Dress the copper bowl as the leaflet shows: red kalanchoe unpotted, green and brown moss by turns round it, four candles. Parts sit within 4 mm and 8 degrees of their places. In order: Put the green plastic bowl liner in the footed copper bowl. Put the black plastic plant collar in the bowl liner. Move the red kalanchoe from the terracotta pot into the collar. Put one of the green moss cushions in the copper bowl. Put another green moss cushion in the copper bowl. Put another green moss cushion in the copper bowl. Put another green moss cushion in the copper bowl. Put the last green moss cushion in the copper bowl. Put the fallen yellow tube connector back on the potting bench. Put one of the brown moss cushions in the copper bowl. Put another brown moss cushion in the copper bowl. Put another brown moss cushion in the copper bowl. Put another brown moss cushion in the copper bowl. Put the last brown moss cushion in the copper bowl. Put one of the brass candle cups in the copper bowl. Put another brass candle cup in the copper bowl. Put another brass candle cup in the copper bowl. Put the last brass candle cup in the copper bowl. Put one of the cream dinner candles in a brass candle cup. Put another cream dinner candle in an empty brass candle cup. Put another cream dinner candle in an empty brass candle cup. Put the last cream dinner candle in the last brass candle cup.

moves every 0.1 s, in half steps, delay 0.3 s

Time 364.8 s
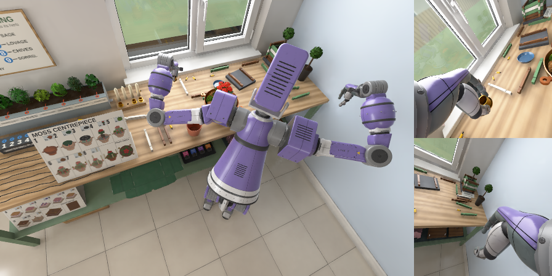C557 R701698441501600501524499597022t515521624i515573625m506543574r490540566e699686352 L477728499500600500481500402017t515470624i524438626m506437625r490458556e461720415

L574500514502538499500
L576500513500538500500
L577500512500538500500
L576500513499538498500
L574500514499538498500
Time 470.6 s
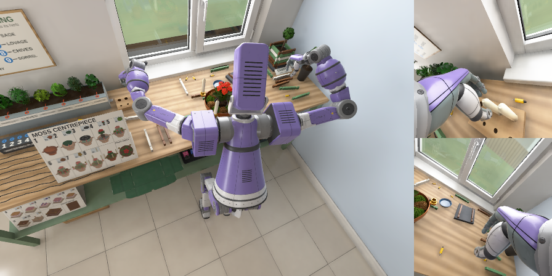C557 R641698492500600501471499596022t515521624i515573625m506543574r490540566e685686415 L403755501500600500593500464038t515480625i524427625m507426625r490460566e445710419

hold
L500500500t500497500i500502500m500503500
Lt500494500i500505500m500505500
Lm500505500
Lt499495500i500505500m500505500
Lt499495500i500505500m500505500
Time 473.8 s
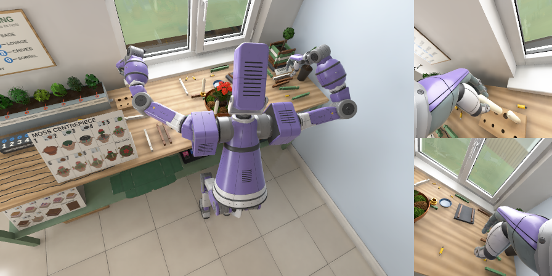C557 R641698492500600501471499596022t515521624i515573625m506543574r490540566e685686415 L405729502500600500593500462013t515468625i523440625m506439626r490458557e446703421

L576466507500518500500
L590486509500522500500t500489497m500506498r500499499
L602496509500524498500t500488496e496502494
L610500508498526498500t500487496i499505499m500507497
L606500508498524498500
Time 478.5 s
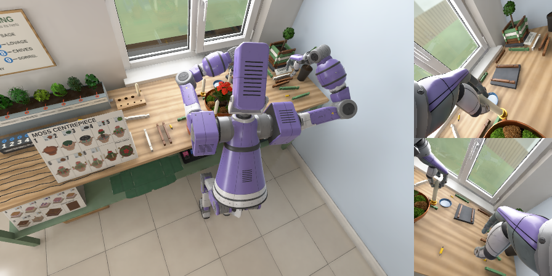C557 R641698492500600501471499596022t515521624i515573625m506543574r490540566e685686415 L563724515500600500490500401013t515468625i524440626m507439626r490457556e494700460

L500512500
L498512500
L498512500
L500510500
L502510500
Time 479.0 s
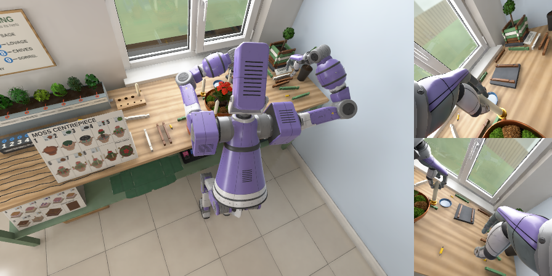C557 R641698492500600501471499596022t515521624i515573625m506543574r490540566e685686415 L563726515500600500490500401013t515468625i524440626m507439626r490457556e494701460

L500512500
L500512500
L500508500
hold
L500500500t501490497i499504498m499507497
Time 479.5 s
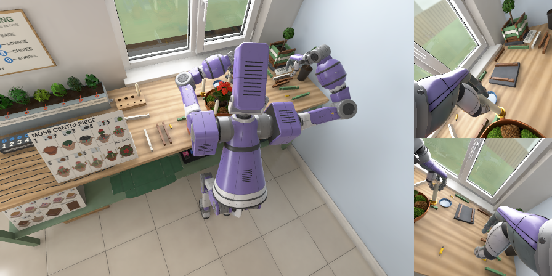C557 R641698492500600501471499596022t515521624i515573625m506543574r490540566e685686415 L563730515500600500490500401013t515468625i524440625m507439626r490457556e494703460

Lt501489497
hold
hold
hold
hold
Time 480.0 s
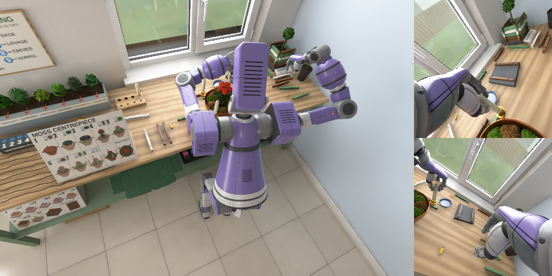C557 R641698492500600501471499596022t515521624i515573625m506543574r490540566e685686415 L563730515500600500490500401013t515468625i524440625m506439626r490457556e494704460

Lt501491498m500505498
Lt500497499i500501499m500502499
Lt500501500i500499500m500499500
Lt500501500m500499500
Lt500502500i500498500m500498500
Lt500502500i500497500m500498500
Lt500505500i500495500m500494500r500500501
Lt500509500i500489501m500490500r500502505
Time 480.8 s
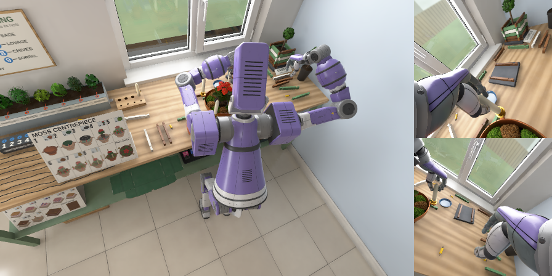C557 R641698492500600501471499596022t515521624i515573625m506543574r490540566e685686415 L563730515500600500490500401016t515469625i524439625m506438626r490457556e494704460

Lt500509500m500491500r500501505
Lm500494499r500501505
Lr500501505
Lr500501505
Lt501500500
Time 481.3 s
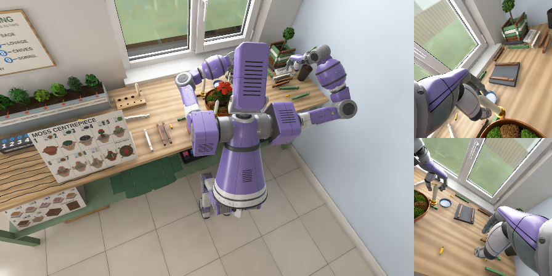C557 R641698492500600501471499596022t515521624i515573625m506543574r490540566e685686415 L563730515500600500490500401036t514479625i524428626m506428626r490458560e494704460

hold
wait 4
L500496500
L500472500
L500444500
L500436500500502500500
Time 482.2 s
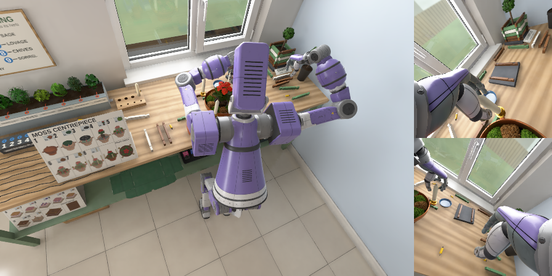C557 R641698492500600501471499596022t515521624i515573625m506543574r490540566e685686415 L563730515500600500490500401038t515480625i524427626m506426625r490459566e494704460

L500444500
L500468500
L502488500
hold
L500500500
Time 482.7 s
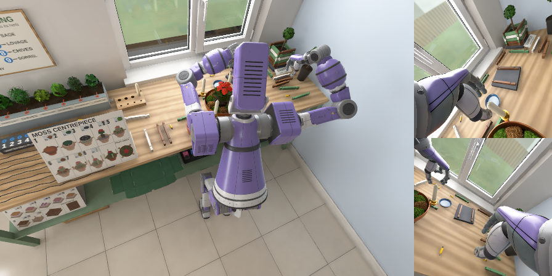C557 R641698492500600501471499596022t515521624i515573625m506543574r490540566e685686415 L562718515500600500489500401038t515480625i524427626m506426625r490459566e495697460

L496500500
L468500499
L434500496
L406500495e423508473
L394500494e419506467
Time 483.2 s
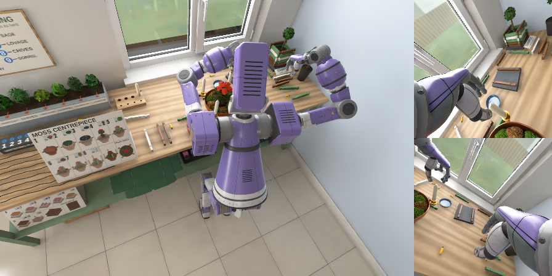C557 R641698492500600501471499596022t515521624i515573625m506543574r490540566e685686415 L562716515500600500489500401038t515480625i524427626m506426625r490459566e496696460

L390500494e419510461
L392500494e425512457
L390500494e430510454
L392500494e436508452
L390502494e438510448
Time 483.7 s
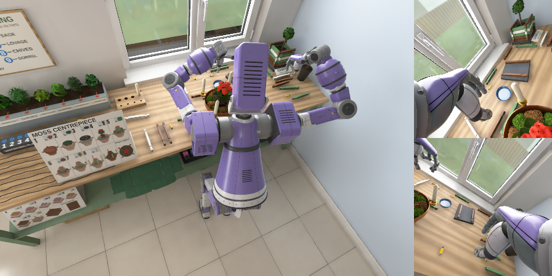C557 R641698492500600501471499596022t515521624i515573625m506543574r490540566e685686415 L538716513501600500489500401038t515480625i524427626m506426625r490459566e476699453

L390500496e446508448
L388500496e450506448
L392500494e454504446
L390498494
L390496494
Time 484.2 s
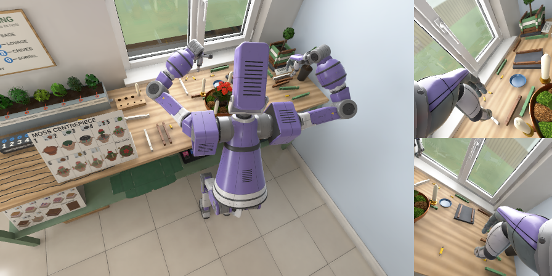C557 R641698492500600501471499596022t515521624i515573625m506543574r490540566e686686415 L508716512501600500489500401038t515480625i524427626m506426625r490459566e458702439

L390502494
L390500494
L388500494
L390500494
L394506494
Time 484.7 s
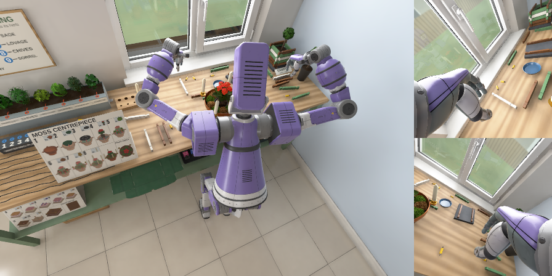C557 R641698492500600501471499596022t515521624i515573625m506543574r490540566e685686415 L479716510501600500489500401038t515480625i524427626m506426625r490459566e448703426

L394512494e491496482
L402528495e491496482
L404542497e495506484
L412558497
L418568497
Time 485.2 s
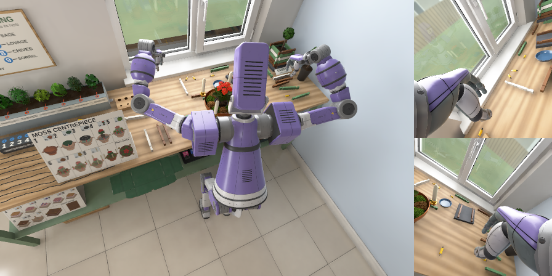C557 R641698492500600501471499596022t515521624i515573625m506543574r490540566e685686415 L449717508501600500489500401038t515480625i524427626m506426625r490459566e445703419

L420574495
L422572495
L434560498
L450546498
L472526499
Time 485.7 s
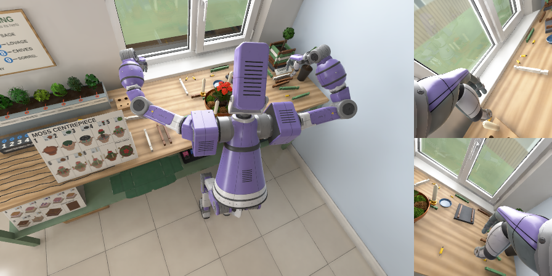C557 R641698492500600501471499596022t515521624i515573625m506543574r490540566e685686415 L425733507501600500489500401038t515480625i524427626m506426625r490459566e444706418

hold
hold
hold
L498534496500498502500
L498566492
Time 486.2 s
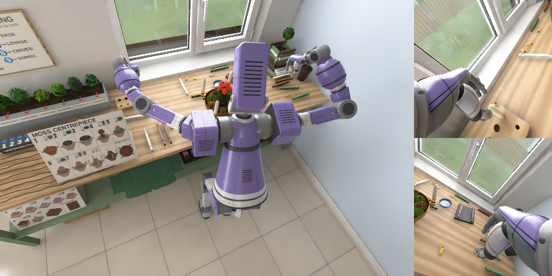C557 R641698492500600501471499596022t515521624i515573625m506543574r490540566e685686415 L414744506501600500489500401038t515480625i524427626m506426625r490459566e446708422

L498572494
L498562498
L500536500
hold
hold
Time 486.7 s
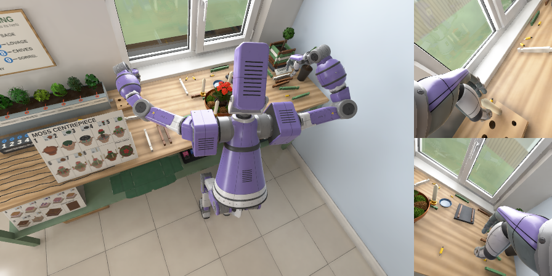C557 R641698492500600501471499596022t515521624i515573625m506543574r490540566e685686415 L413755505500600500490500401038t515480625i524427626m506426625r490459566e446713419

L500500500
Lt500496500i500504500m500502501
Lt500494500i500506500m500504501
Lt500494500i500506500m500505500
Lt500495500i500506500m501506500
Lt500495500i500506500m501506500
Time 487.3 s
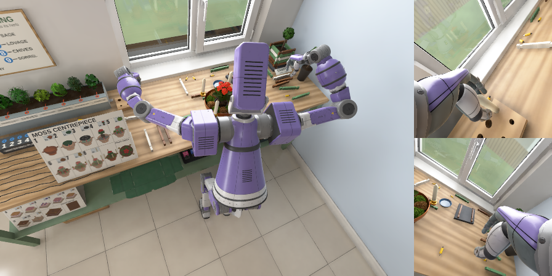C557 R641698492500600501471499596022t515521624i515573625m506543574r490540566e685686415 L413759505500600500490500401037t515479625i524428626m506426625r490459566e446715419

Lt500495500i500506500m500505500
Lt500495500i500506500m500506500
Lt500495500i500506500m500506500
Lt500495500i500506500m500506500
Lt500500499i500507499m500500499
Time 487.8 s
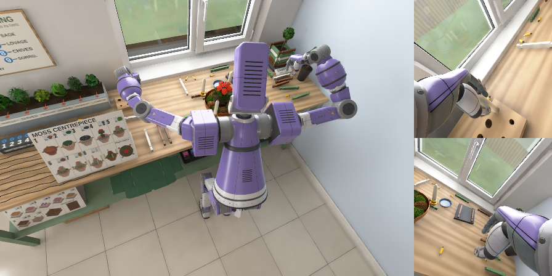C557 R641698492500600501471499596022t515521624i515573625m506543574r490540566e685686415 L413759505500600500490500401019t515471625i524438626m507435626r490459566e446715419

Lt500494498i499503499m500503498
Lt500489496i499503498m500505497r500500498
Lt501488497r500500497
hold
Lt501490498r500500497
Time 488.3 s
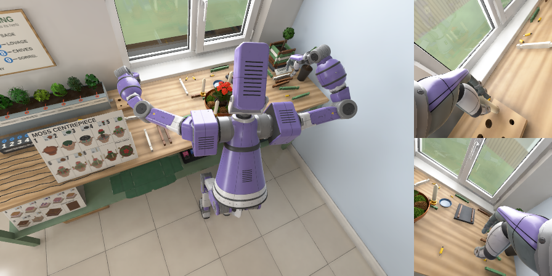C557 R641698492500600501471499596022t515521624i515573625m506543574r490540566e685686415 L413759505500600500490500401013t515470625i524444626m507438626r490459566e446715419

Li499504499m499506498r500500497
hold
L500496500t501490497r500500497
L500474500
L502448500r500499497
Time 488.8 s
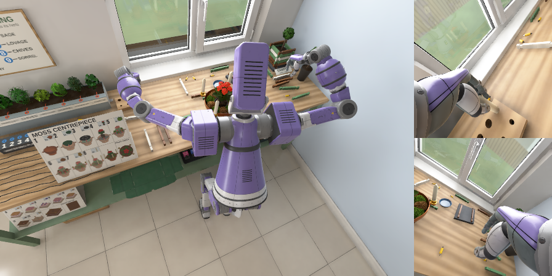C557 R641698492500600501471499596022t515521624i515573625m506543574r490540566e685686415 L413759505500600500490500401012t515468625i524443625m507438625r490459561e446715419

L504436496502502500500t501490497i499505498
L510436492r500499498
L525432485500504500500e485474475
L541430477498508500500e483474465
L555428466500510500500t501489497m500507498r499499499
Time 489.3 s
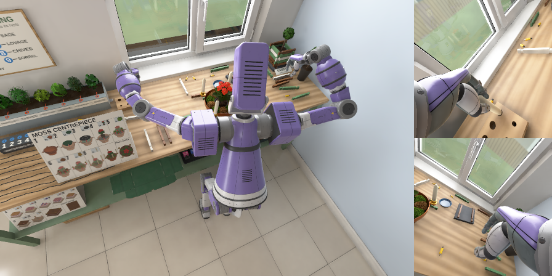C557 R641698492500600501471499596022t515521624i515573625m506543574r490540566e685685415 L414750505500600500489500401012t515468624i524443626m506438626r490458557e445712418

L565426460500512500500t501488496m500507497
L569426458500512498500
L567426460498512498500
L567424458498514498500
L569424458500514498500
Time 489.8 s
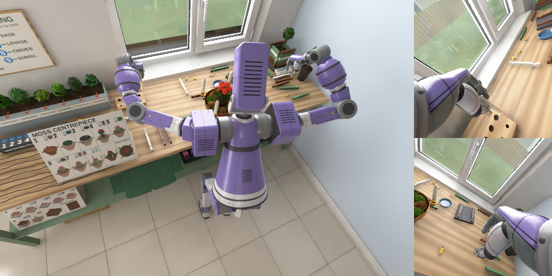C557 R641698492500600501471499596022t515521624i515573625m506543574r490540566e685685415 L425731498499600501482500402011t515468624i524443625m506439626r489457556e441707408

L567426460500512498500
L569426460498514498500
L573438462498514498500
L583448467500516500500e500480504
L591464471500520500500
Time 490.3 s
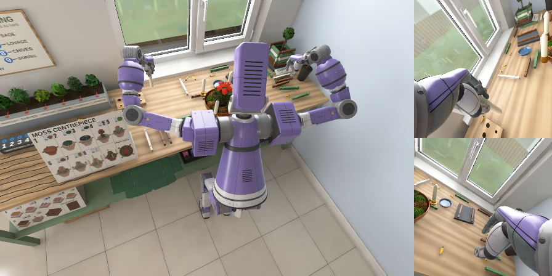C557 R641698492500600501471499596022t515521624i515573625m506543574r490540566e685685415 L444711487499600501471501404011t515467624i524443625m506439626r489457556e439702402

L597480473498522498500
L603492477498524498500
L603498479500522498500
L607500480500524498500
L609500478498524498500
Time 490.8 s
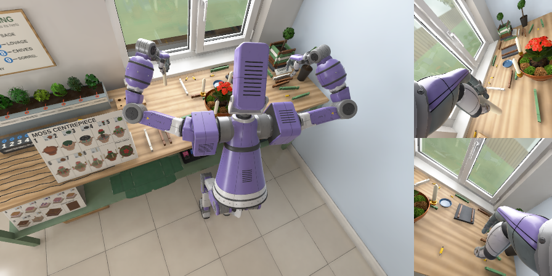C557 R641698492500600501471499596022t515521624i515573625m506543574r490540566e685685415 L467699478499600501455500410011t515467624i524443625m506439626r489457556e439699404

L609500480498524498500
L605500480500524498500e519490545
L607500478500526498500
L605500480500524500500
L605500480500524500500
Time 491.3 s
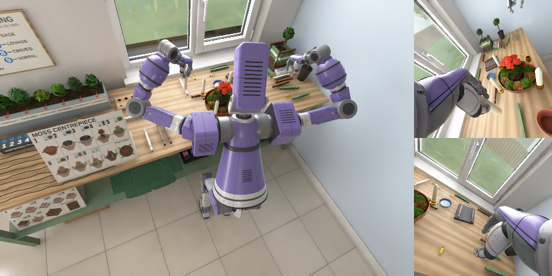C557 R641698492500600501471499596022t515521624i515573625m506543574r490540566e685685415 L496699472499600500437500422011t515467624i524443625m506439626r489457556e442699413

L605500480500524498500
L609500478500524498500
L607500480500522498500
L605504482498524498500e562480562
L603506483500524500500
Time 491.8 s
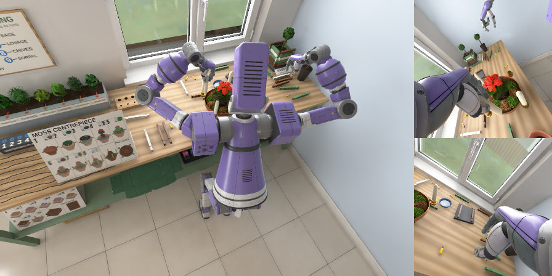C557 R641698492500600501471499596022t515521624i515573625m506543574r490540566e685685415 L525699466499600501421500439011t515467624i524443625m506439626r489457556e451695430

L598516491500522500500
L594528503500524498500
L585544517500524498500
L579556527500522498500
L579564533500522498500
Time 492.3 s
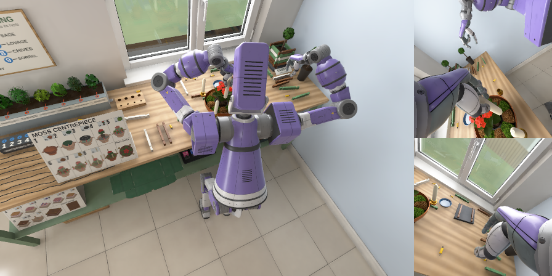C557 R641698492500600501471499596022t515521624i515573625m506543574r490540566e685685415 L554700462499600500409499458011t515467624i524443625m506439626r489457556e469691447

L577566535500522498500
L565556530502518498500
L545540524502514500500
L522522513
hold
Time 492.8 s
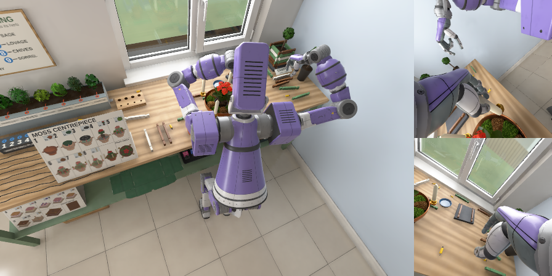C557 R641698492500600501471499596022t515521624i515573625m506543574r490540566e685685415 L576715469499600499402499478011t515467624i524443625m506439626r489457556e487700458

L500500502500500498500
hold
hold
L500510500e492500498
L498518498
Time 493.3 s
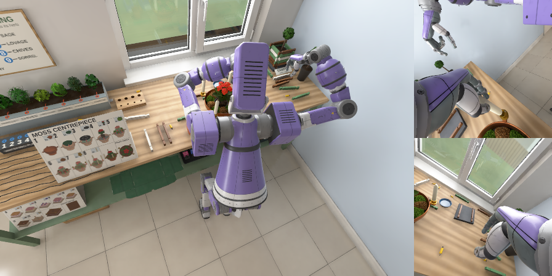C557 R641698492500600501471499596022t515521624i515573625m506543574r490540566e685685415 L582721472499600500401499485011t515467624i524443625m506439626r489457556e492703460

L498518498
L500514500
L500508500
hold
hold
